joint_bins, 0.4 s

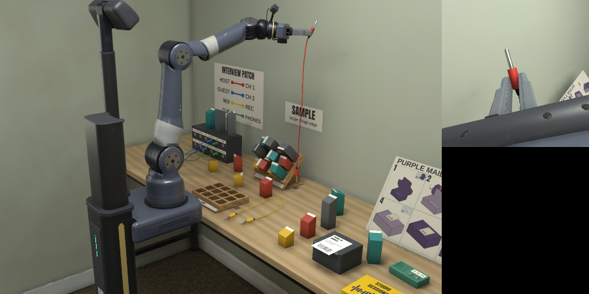R joints 1 14 58 -66 46 61, 616 -160 705, 73 -68 -7, -68 -73 -1, 13. Torso joints 533. Base. Camera -806 -1466 884, 58 75 -31, 79 -61 -1

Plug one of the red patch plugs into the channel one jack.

129 105 142 136 131 117 0 128 128 128 128
